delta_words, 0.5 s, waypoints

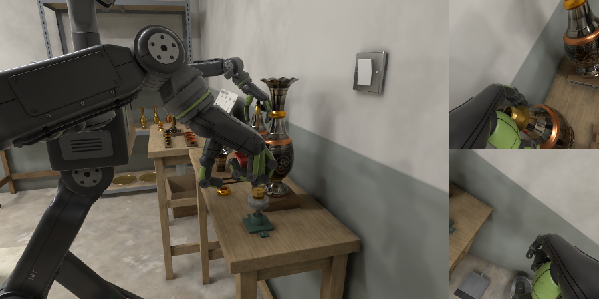R 15 188 397, 0 100 0, 100 0 7, 26, tips 17 18 106, 16 76 108, 6 44 74, -10 40 66, -21 39 59. L 123 209 1063, -1 100 0, -93 -1 37, 60, tips 15 -9 124, 24 -84 125, 6 -84 125, -10 -41 61, -21 -39 57. Base. Camera 429, -1 30 96, 100 2 0

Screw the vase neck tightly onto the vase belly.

R right 0 close 1t500500500i500500500m500500499r500500500l500500500 L right 1 near 1 ccw 52 close 1t500499500i500500500m500499500r500500504l500500502 B500500500
